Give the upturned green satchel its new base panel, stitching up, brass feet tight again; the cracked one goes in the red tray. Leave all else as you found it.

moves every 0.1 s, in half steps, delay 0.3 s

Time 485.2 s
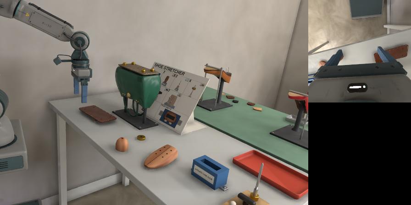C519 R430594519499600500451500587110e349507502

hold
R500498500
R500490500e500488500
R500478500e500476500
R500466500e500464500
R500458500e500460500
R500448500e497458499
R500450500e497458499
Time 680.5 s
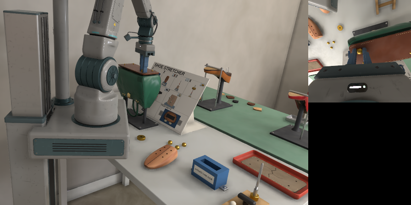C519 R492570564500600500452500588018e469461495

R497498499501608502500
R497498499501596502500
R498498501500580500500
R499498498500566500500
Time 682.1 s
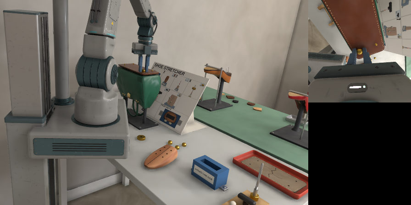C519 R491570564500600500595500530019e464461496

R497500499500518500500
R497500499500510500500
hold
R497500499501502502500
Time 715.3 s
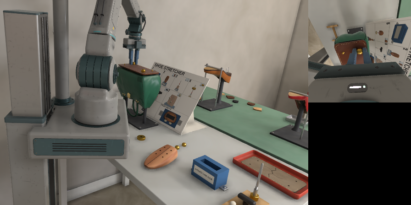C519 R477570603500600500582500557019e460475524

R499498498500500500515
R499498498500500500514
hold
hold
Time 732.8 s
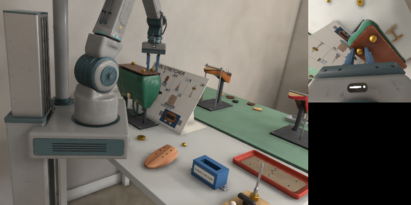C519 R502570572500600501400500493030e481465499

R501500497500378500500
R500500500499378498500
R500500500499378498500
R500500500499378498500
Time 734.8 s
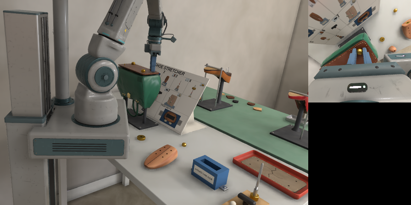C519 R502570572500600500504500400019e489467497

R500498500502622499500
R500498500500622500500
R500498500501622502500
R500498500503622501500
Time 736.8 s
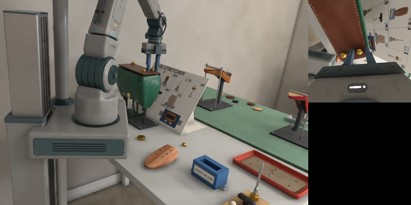C519 R502570572500600500584500553034e471465504

R500500500500378500500
R500500500500378500500
R500500500499378498500e509500496
R499500498499378498500
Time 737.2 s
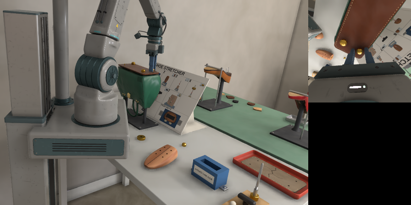C519 R502570572500600500526500597030e474465502

R499500498497378499500
R502500499497378499500
R500500500500378500500
R500500500500378500500
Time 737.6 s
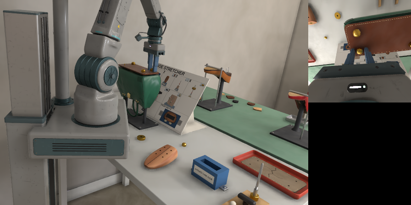C519 R502570572500600501441499581030e477465501

R499500498499378498500
R500500500499378498500
R500500500497378499500
R500500500497378499500
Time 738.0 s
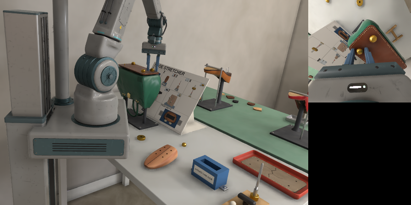C519 R502570572500600501400500493030e481465499

R500500500500378500500
R500500500500378500500
R502500499500378500500
R500500500499378498500
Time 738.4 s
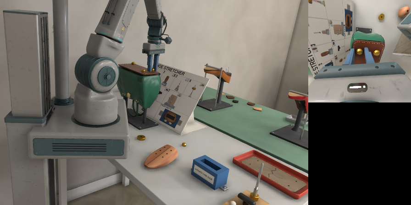C519 R502570572500600500443500418030e485466498

R500500500499378498500
R499500498500378500500
R500500500500386500500
R500500500500428500500
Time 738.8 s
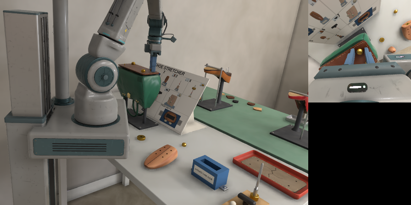C519 R502570572500600500518500402030e491467496

R500500500500472500500
hold
hold
R500500500500550500470
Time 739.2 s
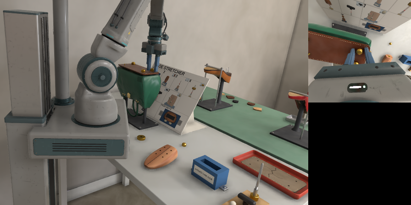C519 R502570572500600501587500450030e497469494

R500500500500600500500
R500498500500622500500
R500498500501622502500
R500498500501622502500
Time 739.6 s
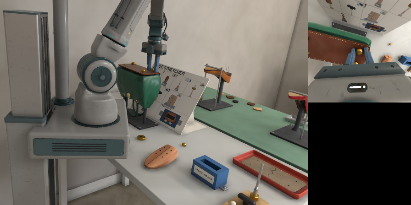C519 R502570572500600501581501441019e496469495

R500498500502622499500
R500498500502622499500
R500498500503622501500
R500498500503622501500
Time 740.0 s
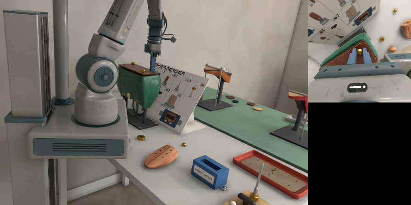C519 R502570572500600500505500400019e489467497

R500498500502622499500
R500498500500622500500
R500498500501624502500
R500498500503624501500
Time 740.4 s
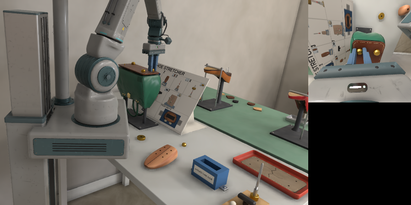C519 R502570572500600500433500426019e484466498

R500498500503622501500
R500498500500622500500
R500498500501622502500
R500498500501622502500
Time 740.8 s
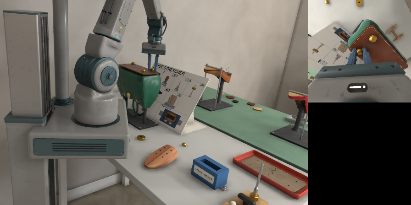C519 R502570572500600500402500518019e480465500

R500498500503622501500
R500498500503622501500
R500498500503622501500
R500498500501622502500e478500509
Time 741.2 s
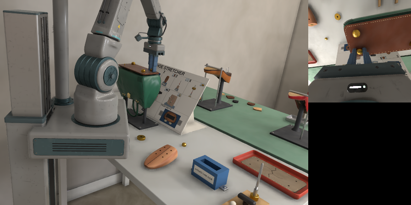C519 R502570572500600500443500582019e476465502

R500498500501622502500
R500498500502622499500
R500498500502606499514
R500498500500524500511
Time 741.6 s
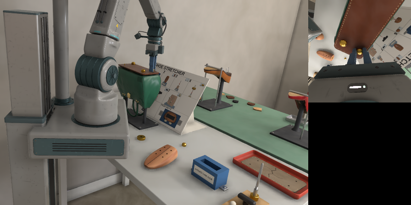C519 R502570572500600500528500596019e473465503

R500498500500434500500
R501500497500386500500
R501500497499376498500
R500500500499378498500
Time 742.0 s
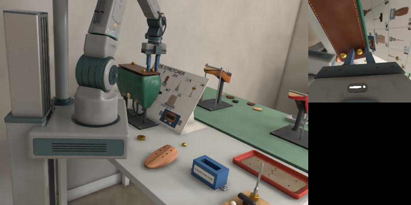C519 R502570572500600500585500553030e470465504

R500500500500378500500
R500500500500378500500
R499500498500378500500
R500500500499378498500
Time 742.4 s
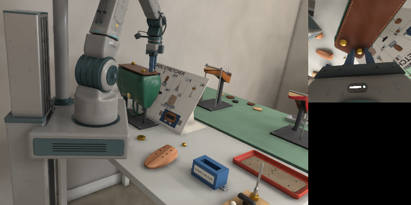C519 R502570572500600500515500599030e473465503

R500500500499378498500
R500500500499378498500
R499500498497378499500
R500500500497378499500
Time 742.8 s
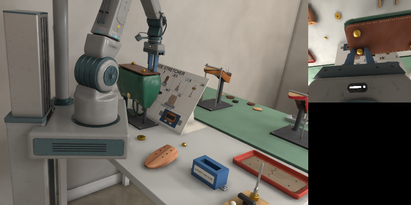C519 R502570572500600501432499574030e477465501

R500500500500378500500
R500500500500378500500
R502500499499378498500
R500500500499378498500
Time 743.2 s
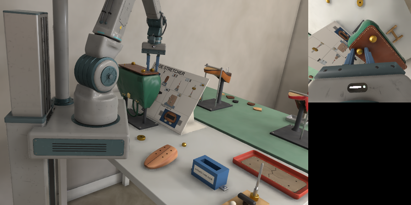C519 R502570572500600500400500493030e481465500

R500500500499378498500
R499500498498378501500
R500500500498378501500
R502500499500378500500e521506492
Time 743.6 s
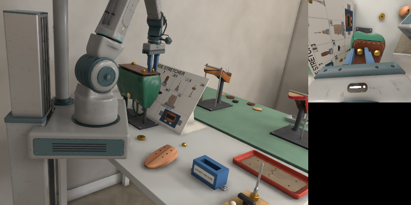C519 R502570572500600501443500418030e485466498

R500500500499378498500
R498500501499378498500
R500500500500386500500
R502500499500428500500
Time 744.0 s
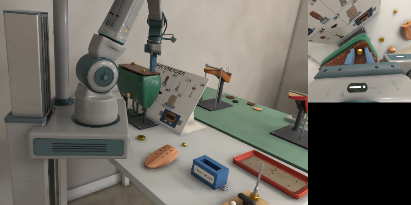C519 R502570572500600500518500402030e490467496

R501500497500472500500
hold
hold
R500500500500548500470
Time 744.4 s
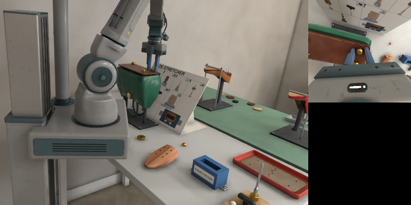C519 R502570572500600500587500450030e496469495

R498500501500596500500
R500498500500618500500
R500498500503618501500
R500498500502618499500
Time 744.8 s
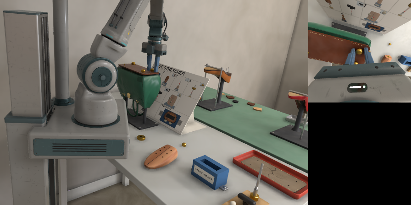C519 R502570572500600500581500442019e495469495

R500498500500616500500
R500498500501616502500
R500498500501618502500
R500498500500618500500
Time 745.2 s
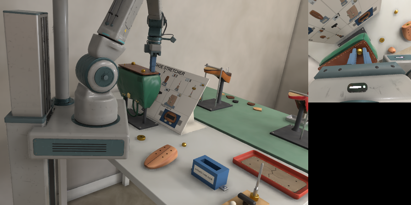C519 R502570572500600500509500400018e489467497

R500498500500616500500
R500498500502616499500
R500498500503618501500
R500498500503618501500
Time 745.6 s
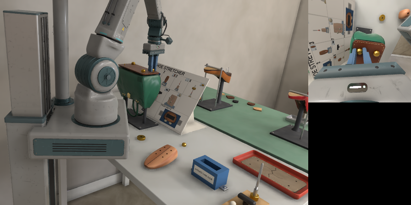C519 R502570572500600500430500428018e484466499

R500498500500618500500
R500498500500616500500
R500498500501616502500
R500498500503618501500
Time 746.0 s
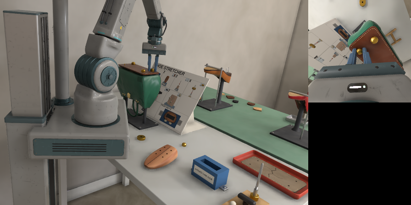C519 R502570572500600501400500506018e480465500

R500498500503618501500
R500498500501618502500
R500498500501618502500
R500498500503616501500
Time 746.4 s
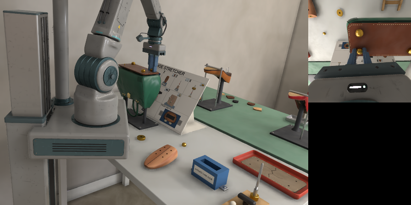C519 R502570572500600500440500580018e477465501

R500498500502614499500
R500498500502608499500
R500498500503596501500
R500498500503580501500
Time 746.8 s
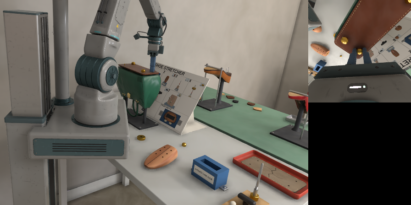C519 R502570572500600500510500599018e474465503

R500498500500564500500
R500498500500550500500
R500498500500538500500
R500498500500526500500
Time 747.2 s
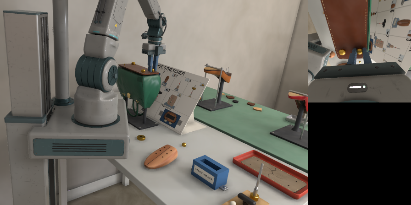C519 R502570572500600501579500561018e471465504

R499498498500518500500
hold
R499498498500506500500
hold
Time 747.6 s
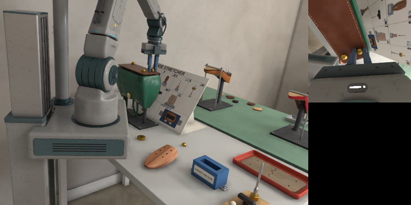C519 R502570572500600500593500537018e470465504

hold
hold
hold
hold
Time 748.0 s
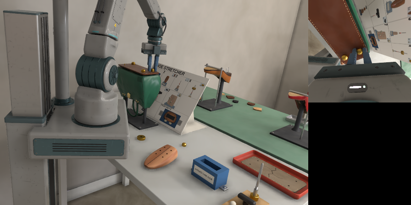C519 R502570572500600500594500533018e470465504

R499496498
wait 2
R499496498500520500500
R499496498500540500500e486498503
R499496498500544500500
R499496498500536500500
R499496498500526500500
R499496498500518500500
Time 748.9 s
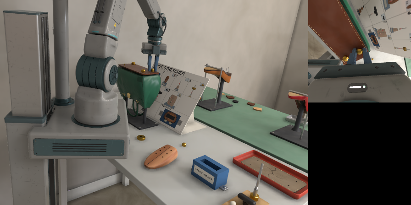C519 R502570572500600500598500520019e469465505

hold
hold
R500498500500502500514
hold
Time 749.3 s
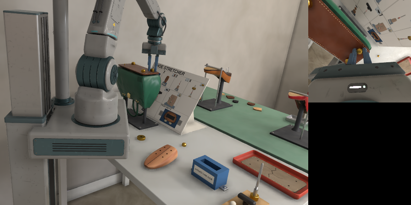C519 R502570572500600500600500499018e468465505

R499498498
hold
R500496500
R500482500500498500500
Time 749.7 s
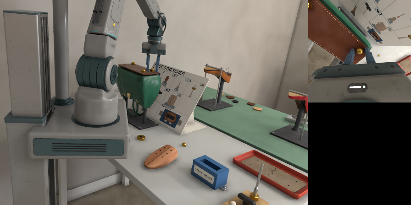C519 R502570572500600500600500498032e468465505

R503466497500494500503
R516452481502478499500
R533452462500458500500
R555474436500436500500
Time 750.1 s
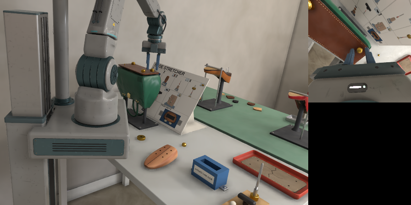C519 R502568572500600500600500498032e467465504

R570504420500420500500
R570536415499410498500
R564560420497404499500
R554576428497402499500
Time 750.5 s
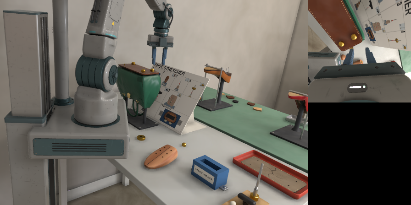C519 R508560565500600501596500527035e468462496

R548582435497402499500
R543586439500402500500
R541588444500400500500
R541590446499400498500
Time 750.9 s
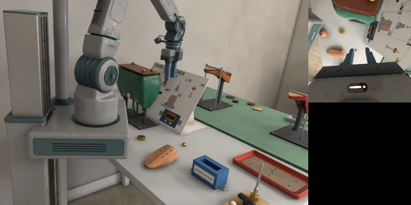C519 R523574546500600500550500586035e474462493

R539592446499402498500
R539596446499402498500
R539600446500402500500
R538604449500406500500
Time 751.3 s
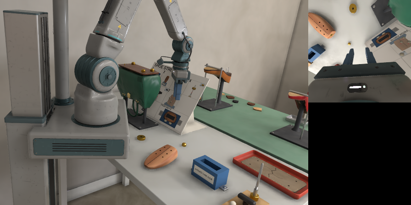C519 R532593534500600500480500598035e486466497

R535606452499412498500
R527600464499426498500
R519588478499446498500
R511566489500470500500
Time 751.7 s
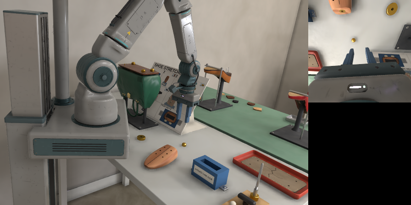C519 R540614523499600501422499563035e507476497

R502544495
R499522498
hold
hold
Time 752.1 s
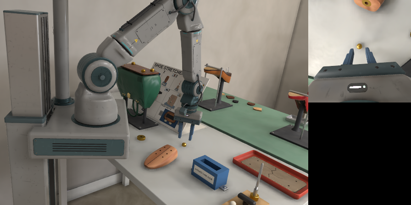C519 R544631519499600500406499533035e522488498

hold
R499510498499500498500
R499520496
R499524496
R502518499
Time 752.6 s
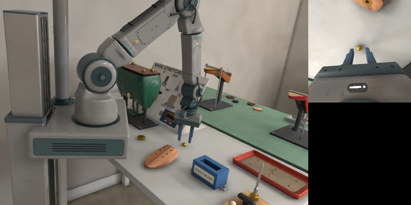C519 R544633519500600500406499533035e523491500

R500512500
hold
hold
R500498500500500500464
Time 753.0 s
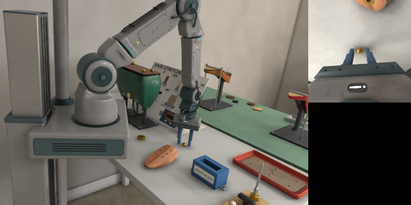C519 R544637518500600500406500533035e525494502

hold
hold
hold
hold
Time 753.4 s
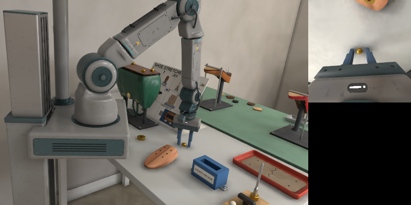C519 R544638518500600500406500533030e525494502

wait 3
R500502500
hold
hold
R501482502500496500500
R497460503500490500500
R486434509500474500500
R476416520500458500500
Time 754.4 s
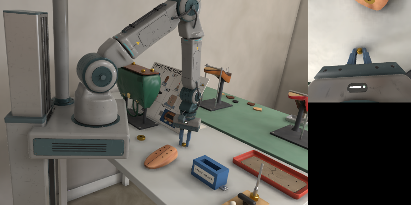C519 R544638518500600500406500533018e525494502

R465402531500444500500
R456396536498434501500
R452394542498426501500
R449396545498422501500
